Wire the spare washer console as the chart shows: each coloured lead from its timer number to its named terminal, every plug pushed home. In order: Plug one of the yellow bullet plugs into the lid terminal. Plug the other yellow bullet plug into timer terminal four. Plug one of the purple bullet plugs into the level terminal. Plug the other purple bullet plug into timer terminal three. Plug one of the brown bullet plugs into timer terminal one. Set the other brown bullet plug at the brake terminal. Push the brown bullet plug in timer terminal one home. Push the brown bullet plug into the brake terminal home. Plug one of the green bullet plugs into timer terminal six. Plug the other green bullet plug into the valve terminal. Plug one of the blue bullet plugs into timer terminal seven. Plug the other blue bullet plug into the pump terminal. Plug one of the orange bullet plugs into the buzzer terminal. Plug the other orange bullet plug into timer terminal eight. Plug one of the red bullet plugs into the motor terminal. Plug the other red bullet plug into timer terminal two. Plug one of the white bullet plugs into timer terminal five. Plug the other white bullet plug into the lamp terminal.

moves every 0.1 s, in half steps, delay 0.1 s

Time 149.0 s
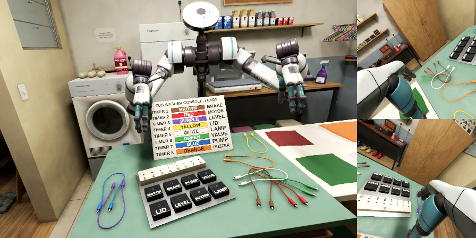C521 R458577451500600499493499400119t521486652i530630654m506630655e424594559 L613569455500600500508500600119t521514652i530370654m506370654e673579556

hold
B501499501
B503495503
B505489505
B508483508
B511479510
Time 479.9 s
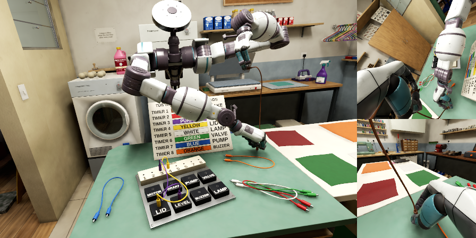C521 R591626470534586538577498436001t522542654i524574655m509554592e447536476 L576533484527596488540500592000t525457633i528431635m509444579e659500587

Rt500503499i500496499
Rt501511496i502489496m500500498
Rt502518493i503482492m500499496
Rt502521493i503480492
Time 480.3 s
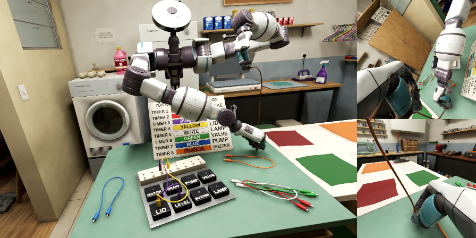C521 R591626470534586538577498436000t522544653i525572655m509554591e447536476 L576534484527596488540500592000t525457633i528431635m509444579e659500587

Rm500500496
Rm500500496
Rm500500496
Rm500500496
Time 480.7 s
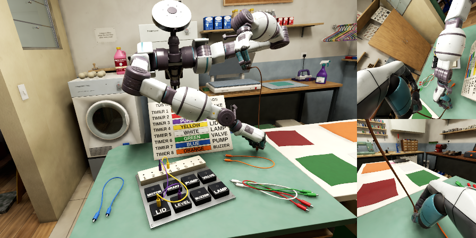C521 R591626470534586538577498436000t521545653i524571655m509554585e447536476 L576533484527596488540500592000t525457633i528431635m509444579e659500587

hold
Rt503519493m500500496
hold
hold
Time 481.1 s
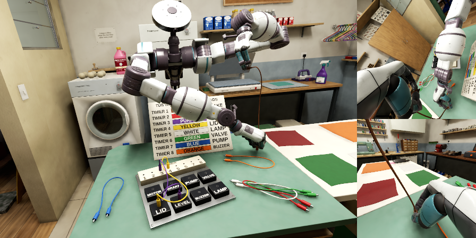C521 R591626470534586538577498436000t521545653i524571655m509554581e447536476 L576533484527596488540500592000t525457633i528431635m509444579e659500587

Rm500501498
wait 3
R500496500 L508510504500506502500
R498492500 L519526511502514504500
R494486500 L539548522504524508500
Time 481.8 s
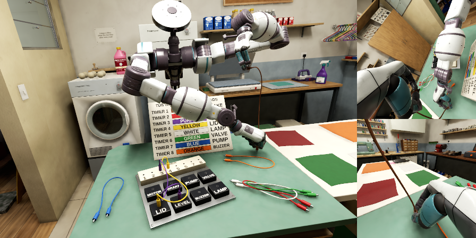C521 R591626470534586538577498436000t521545653i524571655m509555579e447536476 L577534484526596488542500591000t525457633i528431635m509444579e659501588

R492478500 L554568531507534510500
R486464499500500502500 L564584534509542513500
R482450499500502502500e478460495 L564594532511546515500
R476436497498504502500e470452496 L559600527513544513500
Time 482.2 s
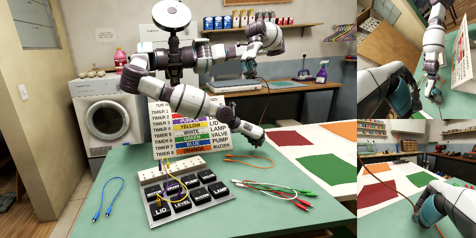C521 R589620470534586537576498435000t521545653i524571655m509555579e443530475 L588550491515598488566500575000t525457633i528431635m509444579e662517609

R470426498498506502500e462450496 L551606521513540511500
R468416498498508504500e458446498 L537610512512536509500
R466412498496512506500e460444500 L526616503512532507500
R470400498494520508500e464436502 L513614491510526505500
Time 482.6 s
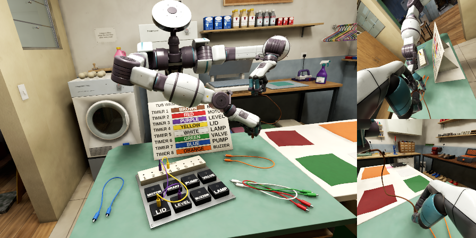C521 R583606469534588534573498432000t521545653i524571655m509555579e436522474 L596571495504600493583500556000t525457633i528431635m509444579e662521613

R472402500493524510500e474434505 L499616480508520502500
R474404503491528514500e488424507 L489614473504514500500
R478398501491532516500e503414510 L484610469502510500500
R482400505491536518500t504519494m500501499e519408513 L480612467502508500500
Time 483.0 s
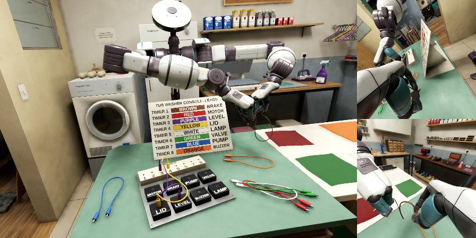C521 R576582468533592521557498418000t521545653i524571655m509555579e430504476 L596598491501600498591500541000t525457633i528431635m509444579e662519598

R488400505493536520500e535402518 L476608463502508500500e491498409
R498402506493536520500e553398523 L474598457e485502407
R506408504495538522500e567402528 L474588455500502500500e483510415
R516418505495534522500e576414530 L478566463e484512433
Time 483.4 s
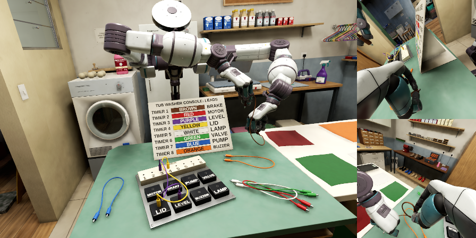C521 R573561469526596508533499406000t521545653i524571655m509556578e439483480 L591621482500600501593500537000t525457633i528431635m509444579e659520578

R522426507497530518500e576428532 L483544473e488510455
R522448507497524514500 L489524483e493508476
R518466505497516510500 L492512492e497504488
R510482503
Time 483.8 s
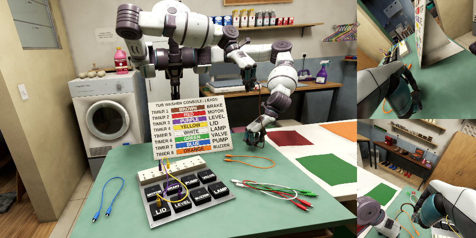C521 R576548469517599502514500401000t521545653i524571655m509556578e449473485 L588630478500600501593500536000t525457633i528431635m509444579e657522571

L498500498498500500500
R498500498500500502500
hold
hold
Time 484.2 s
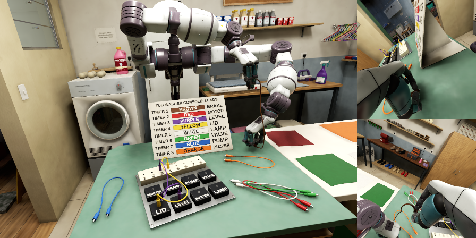C521 R577546469514599501511500401000t521545653i524571655m509556578e452471486 L588630477500600500593500536000t525457633i528431635m509444579e657522571

hold
hold
L500500500t501495499i501507496
Lt500498499i500503498
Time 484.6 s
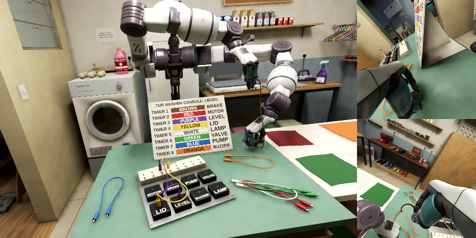C521 R577546469514599501511500401000t521545653i524571655m509556578e453471486 L588630477500600500593500536000t525457633i528431635m509444579e657522571

Lt500500499i500499500
Lt500501500
Lt500501500i500499500
Li500499500
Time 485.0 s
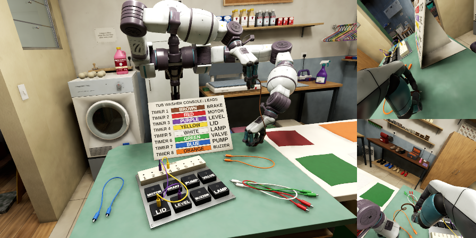C521 R577546469514599501511500401000t521545653i524571655m509556578e453471486 L588630477500600500593500536000t525458633i528430635m509444579e657522571

Lt500503500i499495500m500501504
Lt500506500i499492500m500500507
Lt499510501i498489500m500500507
Lt499509501i498490500m500500507
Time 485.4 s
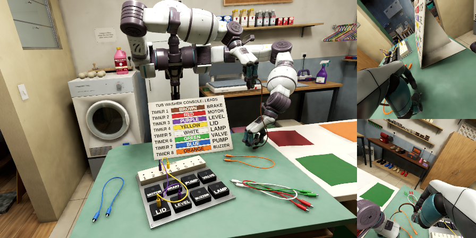C521 R577546469514599501511500401000t521545653i524571655m509556578e453471486 L588630477500600500593500536006t525461633i527425635m509445583e657522571

Lt500505500m499501506
Lt500501499m499501505
hold
Lm500500502
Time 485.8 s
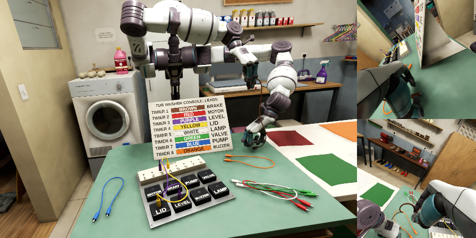C521 R577546469514599501511500401000t521545653i524571655m509556578e453471486 L588630477500600500593500536018t524469634i525415635m508446591e657522571

hold
R500498500 L500500502
R500492500 L498498508
R500488500 L493496518
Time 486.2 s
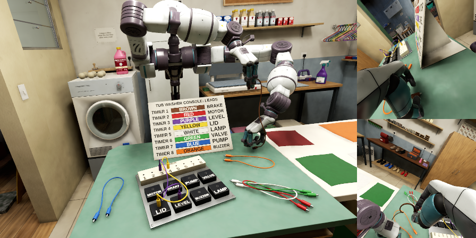C521 R577546469514599501511500401000t521545653i524571655m509556578e453471486 L588630477500600500593500536018t524468633i525415635m508446593e657522571

R500488502 L489492527
R500488502 L483488547502498500500
R500488500 L480480569502496502500e516510569
R500488500 L497470586506482504500e520510603
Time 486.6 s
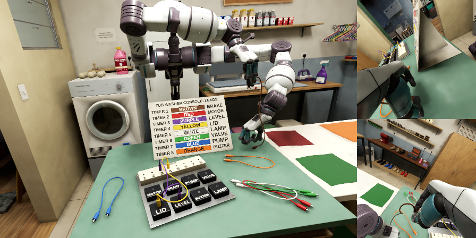C521 R577543469514599501511500401000t521545653i524571655m509556578e452470486 L586629483500600500593500537018t524468633i525415635m508446593e658521576

R502488502 L525462593514464507500e519502627
R502492504t504520493 L552460577517450513500
R500496502 L575466550519444515500
L587474527519440517500
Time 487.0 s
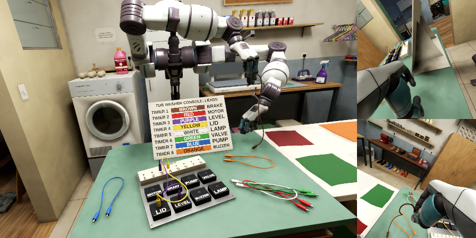C521 R577541470514599501511500401000t521545653i524571655m509556578e452469487 L589621501494600507582501558018t524468633i525415635m508446593e662523602

L588476509517438519500
L585482489513440521500
L578486468511440523500
L569492442509440523500
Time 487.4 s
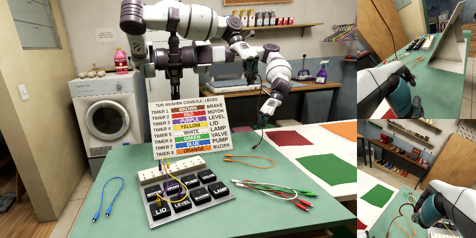C521 R577541469514599501511500401000t522545653i524571655m509556578e452469487 L607615504475596513548501588018t524468633i525415635m508446593e661525621

L563498415505442522500
L549502401501448520500
L535508400499456516500
L522506419499468510500
